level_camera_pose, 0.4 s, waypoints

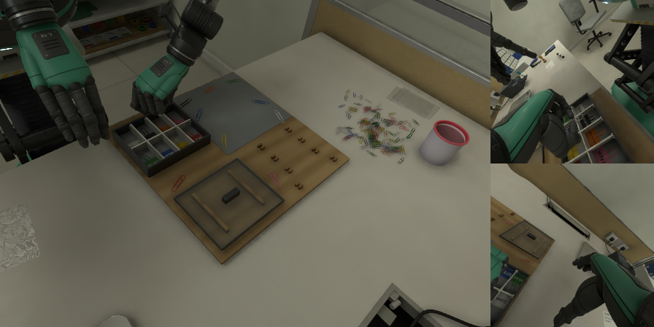R -211 402 426, 0 100 0, 64 0 -77, 96, tips 15 -12 123, 21 106 124, 4 106 125, -13 107 122, -28 104 102. L -132 520 573, -2 100 -1, 75 2 67, 1, tips 17 -34 107, 19 -55 108, 6 -45 63, -10 -42 57, -22 -42 52. Camera 609, 10 75 65, 99 -13 0
R447600356500600500564500423096t500500500i500500500m500500500r500500500l500500500 L467630393498600499575502567001t500500500i500500500m500500500r500500500l500500500

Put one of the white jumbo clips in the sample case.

R447601356500600500564500424096 L454642385497600497574504567000t500494496i501507496r500499499
